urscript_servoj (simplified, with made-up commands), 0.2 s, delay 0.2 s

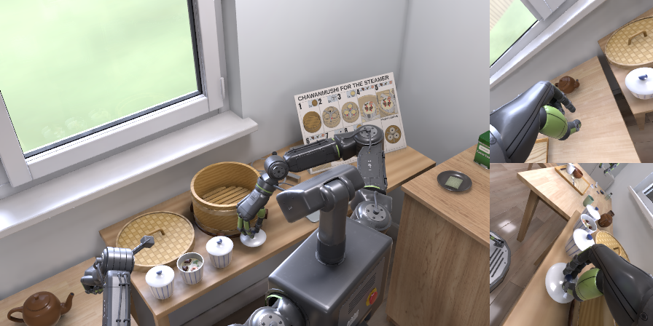R joints 108 62 -111 118 111 -47 -27, 400 -159 68, 0 1 -100, 27 96 1, 10, tips 15 33 125, 25 58 126, 6 59 125, -10 40 61, -21 39 55. L joints 115 75 -93 115 81 -77 41, 460 329 191, 0 0 -100, -100 1 0, 7, tips 15 -31 124, 15 -62 126, 7 -44 74, -10 -40 66, -21 -39 59. Torso joints 309. Base. Camera -427 759 1263, 54 -59 -60, -76 -65 -5
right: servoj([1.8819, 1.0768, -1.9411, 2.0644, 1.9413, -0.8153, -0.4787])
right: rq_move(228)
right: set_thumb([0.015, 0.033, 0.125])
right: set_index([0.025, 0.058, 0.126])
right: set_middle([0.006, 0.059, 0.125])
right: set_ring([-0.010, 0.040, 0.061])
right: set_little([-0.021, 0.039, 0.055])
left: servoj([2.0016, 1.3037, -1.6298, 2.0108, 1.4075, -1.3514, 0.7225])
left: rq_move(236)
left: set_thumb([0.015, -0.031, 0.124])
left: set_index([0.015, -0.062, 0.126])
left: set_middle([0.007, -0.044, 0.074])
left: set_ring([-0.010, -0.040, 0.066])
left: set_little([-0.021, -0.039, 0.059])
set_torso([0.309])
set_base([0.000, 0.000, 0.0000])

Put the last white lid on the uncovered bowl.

right: servoj([2.0240, 0.9292, -1.8456, 1.9762, 2.0715, -0.9337, -0.3669])
right: rq_move(255)
right: set_thumb([0.016, 0.044, 0.122])
right: set_index([0.023, 0.051, 0.123])
right: set_middle([0.006, 0.056, 0.124])
right: set_ring([-0.010, 0.041, 0.058])
right: set_little([-0.021, 0.040, 0.052])
left: set_index([0.015, -0.062, 0.125])
left: set_ring([-0.010, -0.040, 0.065])
left: set_little([-0.022, -0.039, 0.059])
set_base([0.000, 0.000, -0.0001])
